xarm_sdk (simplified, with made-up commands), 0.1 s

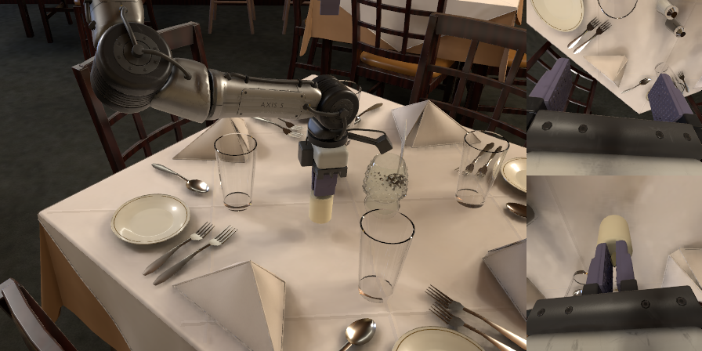R 430 -394 869, 0 -1 -100, 18 -98 1, 9. L 446 -56 1109, 0 0 -100, 0 -100 0, 94. Camera 340 -1158 1429, -2 82 -58, 100 3 0
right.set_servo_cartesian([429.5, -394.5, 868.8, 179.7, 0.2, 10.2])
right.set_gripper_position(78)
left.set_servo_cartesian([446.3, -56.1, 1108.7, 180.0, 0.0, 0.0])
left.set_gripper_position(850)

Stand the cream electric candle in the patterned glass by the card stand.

right.set_servo_cartesian([449.2, -384.1, 911.8, 179.7, 0.2, 10.2])
right.set_gripper_position(59)
left.set_servo_cartesian([446.7, -55.9, 1108.9, 180.0, 0.0, 0.0])
